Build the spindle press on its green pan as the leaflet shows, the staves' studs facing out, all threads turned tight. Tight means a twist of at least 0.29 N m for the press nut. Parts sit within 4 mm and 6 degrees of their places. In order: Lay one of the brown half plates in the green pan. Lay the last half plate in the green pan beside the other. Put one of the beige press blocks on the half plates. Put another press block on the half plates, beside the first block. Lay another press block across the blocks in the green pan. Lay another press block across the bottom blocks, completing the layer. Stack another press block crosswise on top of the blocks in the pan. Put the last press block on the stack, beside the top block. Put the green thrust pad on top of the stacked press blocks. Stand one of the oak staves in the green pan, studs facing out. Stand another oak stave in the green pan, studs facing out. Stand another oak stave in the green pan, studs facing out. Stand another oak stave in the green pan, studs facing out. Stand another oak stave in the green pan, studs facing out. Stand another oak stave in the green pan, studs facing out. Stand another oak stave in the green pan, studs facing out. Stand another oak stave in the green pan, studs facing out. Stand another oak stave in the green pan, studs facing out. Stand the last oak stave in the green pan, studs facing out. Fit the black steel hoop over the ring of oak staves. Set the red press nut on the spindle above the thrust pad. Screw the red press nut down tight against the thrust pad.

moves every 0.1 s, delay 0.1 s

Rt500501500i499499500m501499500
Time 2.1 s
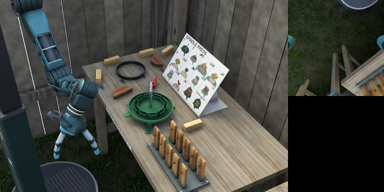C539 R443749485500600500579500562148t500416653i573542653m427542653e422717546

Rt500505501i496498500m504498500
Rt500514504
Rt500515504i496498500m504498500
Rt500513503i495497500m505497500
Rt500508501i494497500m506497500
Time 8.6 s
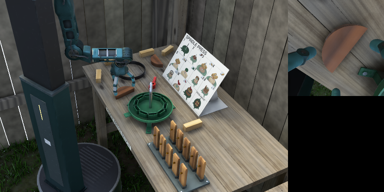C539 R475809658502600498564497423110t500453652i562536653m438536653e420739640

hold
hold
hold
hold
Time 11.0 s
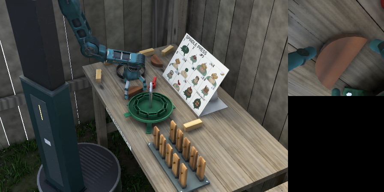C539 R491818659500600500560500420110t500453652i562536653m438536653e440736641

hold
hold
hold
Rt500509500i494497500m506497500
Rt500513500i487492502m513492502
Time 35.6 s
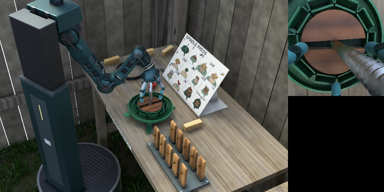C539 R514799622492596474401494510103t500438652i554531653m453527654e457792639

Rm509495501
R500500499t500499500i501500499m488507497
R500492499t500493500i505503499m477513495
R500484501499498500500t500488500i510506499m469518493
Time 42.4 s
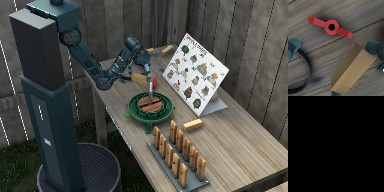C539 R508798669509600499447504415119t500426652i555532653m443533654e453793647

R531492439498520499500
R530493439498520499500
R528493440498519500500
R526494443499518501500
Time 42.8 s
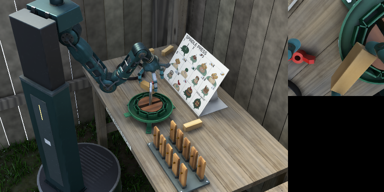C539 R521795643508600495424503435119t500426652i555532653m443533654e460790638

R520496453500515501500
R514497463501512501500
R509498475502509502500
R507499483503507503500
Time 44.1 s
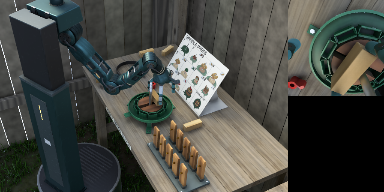C539 R530795620500600500409500458119t500426652i556532653m443533654e468783625

R499507500
R500507500
R500506500
R500504500
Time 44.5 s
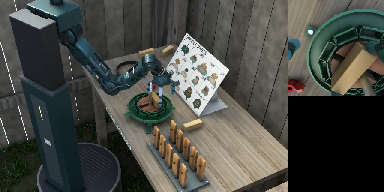C539 R530798620500600499409499458119t500426652i556532653m443533654e467784626

hold
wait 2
Ri506503500m495503500
Ri507504499m494503499
Ri508505499m493504499
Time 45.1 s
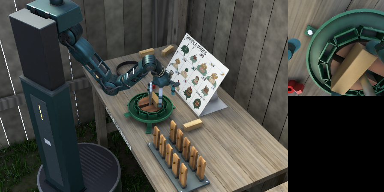C539 R530799620500600499409499458122t500426652i558533654m442534654e466785626

R500501500i506504499m494503499
hold
Rm499501500
hold
hold
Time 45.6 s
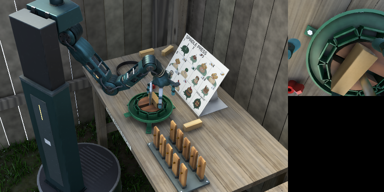C539 R530799620500600499409499458133t500426652i565537653m435537653e466785626

hold
R499499500
R499496500e500496500
R500489500e500489500
R500482500e500482500
R500477500e502478499
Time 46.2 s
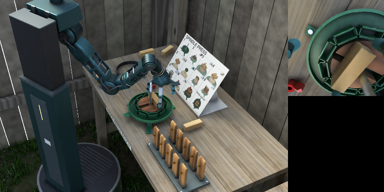C539 R530797620500600499409499458133t500426652i565538653m435537653e466783626

R500474500e503477499
R500476500e502478499
R500479500e501479500
R500480500e500480500
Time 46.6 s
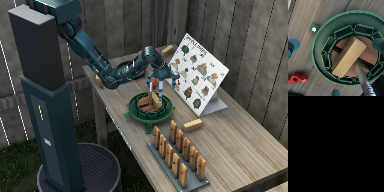C539 R530787620500600499409499458133t500426652i565538653m435537653e467773626

R500480500e500480500
R500481500e500480500
R500481500e500480500
R500480500e500480500
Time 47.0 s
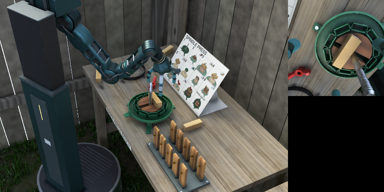C539 R530778620500600499409499458133t500426652i565538653m435537653e467765626

R500480500e500480500
R500484501e498481500
R500490501e496486501
hold
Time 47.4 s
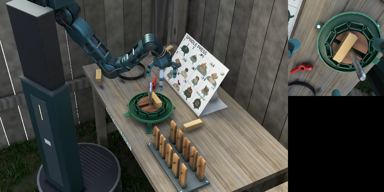C539 R530770620500600499409499458133t500426652i565538653m435537653e467756626

R499500500
hold
hold
hold
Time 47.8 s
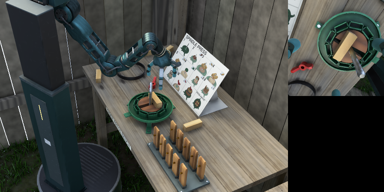C539 R530769620500600499409499458133t500426652i565538653m435537653e466755626

R494497508499496497500i499500500
R487496517497492492500
R476495529495488488500
R467494539495484486500
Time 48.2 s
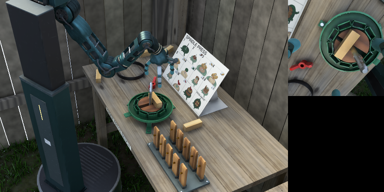C539 R526768624508600497413505451132t500426652i564537653m435537653e463757628

R460497546495480487500
R456501550495477490500
R456509551496475495500
R458516550496473499500
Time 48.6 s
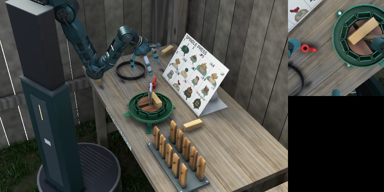C539 R510767644527596494434514426132t500426652i564537653m435537653e445767636

R459521549497472503500
R459523548497472505500
R457524546496471506500
R455525544496470506500
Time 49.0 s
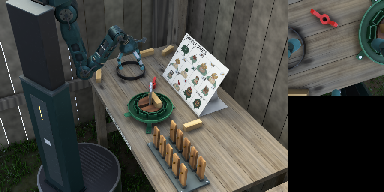C539 R492776665525597499468507405132t500426652i564537653m435537653e430770641

R452526541497470506500
R450528537497470506500
R450531533497470506500
R450533531498471507500
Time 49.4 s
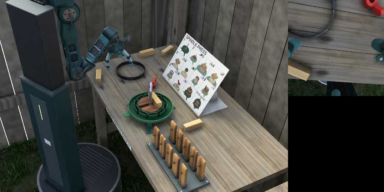C539 R471787682518598502512500401132t500426652i564537653m435537653e418771640

R454535528498473508500
R459536526497476509500
R468532522497481509500
R478525518497486508500
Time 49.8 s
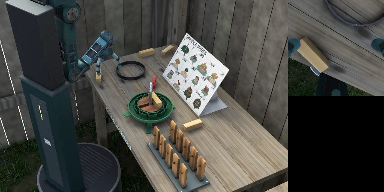C539 R452802693506600502547499412132t500426652i564537653m435537653e412771635

R489514511498492505500
hold
hold
hold
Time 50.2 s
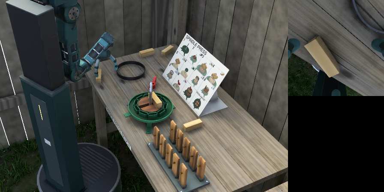C539 R447807697500600500556500417132t500426652i564537653m435537653e415771637

R500509500
R501517501
R501520501
R501519500501500500500
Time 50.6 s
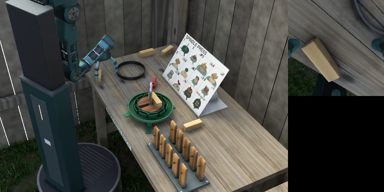C539 R448811697500600500556500417132t500426652i564537653m435537653e414771636

R500516499
R499511499
R500506500
hold
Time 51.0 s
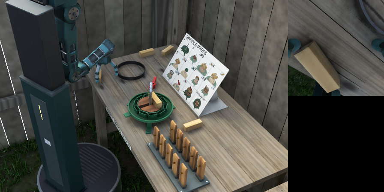C539 R448817697500600501556501417132t500426652i564537653m435537653e413771635

hold
hold
Rt500506501m504498500
Rm510494502
hold
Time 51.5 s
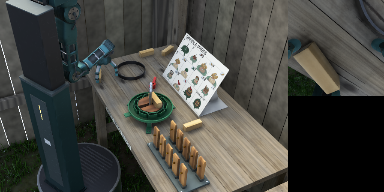C539 R448818697500600501556501417129t500428653i564537653m437536653e413771635

Rt500504500m509495501
hold
Rm505497500
Rt500503499m506497500
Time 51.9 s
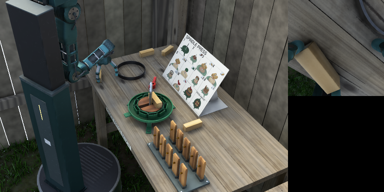C539 R448818697500600501556501417120t500432653i564537653m445532654e413771635

Rm506496500
Rt500504500
Rt500508500
Rt500511501
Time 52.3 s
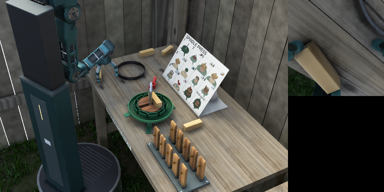C539 R448818697500600501556501417120t500432652i564537653m446531654e413771635

Rt500513501
R500498500
R500489500
R500481500501497498500
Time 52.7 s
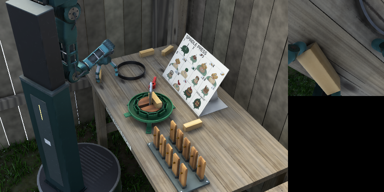C539 R448817697500600501556500417119t500436653i564537653m443533653e413771635

R504483497506485490500
R509488494510473481500
R521490488509468475500
R534490483505468472500
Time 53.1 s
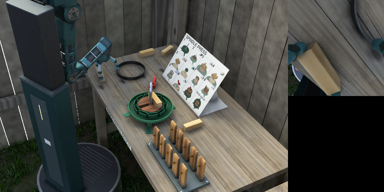C539 R451810695517598513576495435119t500437653i564537653m443533653e410771632

R543490478501470471500
R546490474499472472500
R544489472497474474500
R541488470495476475500
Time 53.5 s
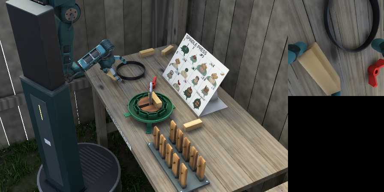C539 R470806686546584530588462471119t500437653i564537653m443533653e405770632

R536486468493476476500
R533485466492477476500
R528484465490477477500
R524484463487477478500
